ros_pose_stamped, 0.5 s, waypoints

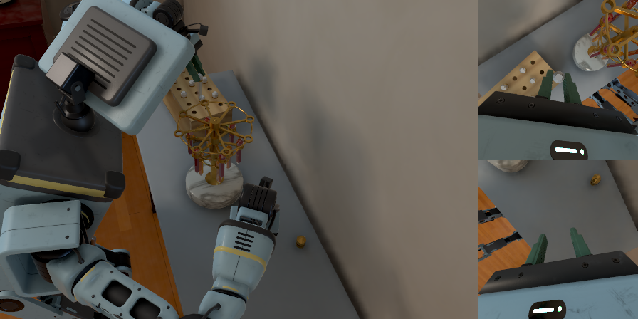R 479 -173 221, 6 25 -97, 97 -26 0, 45. L 422 397 275, 37 -29 -88, -61 -80 0, 21. Base. Camera 282 -807 1220, 16 65 -74, 98 -18 5
right_pose: {position: {x: 0.4790, y: -0.1734, z: 0.2212}, orientation: {x: -0.786, y: -0.604, z: -0.101, w: 0.081}}
right_gripper: {position: 0.0455}
left_pose: {position: {x: 0.4219, y: 0.3973, z: 0.2750}, orientation: {x: 0.919, y: -0.310, z: 0.230, w: 0.078}}
left_gripper: {position: 0.0208}
base: {forward: 0.0000, left: 0.0000, turn_left: 0.000}

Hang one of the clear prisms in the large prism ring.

right_pose: {position: {x: 0.4792, y: -0.1736, z: 0.2212}, orientation: {x: -0.786, y: -0.604, z: -0.101, w: 0.081}}
left_pose: {position: {x: 0.4937, y: 0.2981, z: 0.3969}, orientation: {x: 0.919, y: -0.310, z: 0.231, w: 0.078}}
left_gripper: {position: 0.0001}
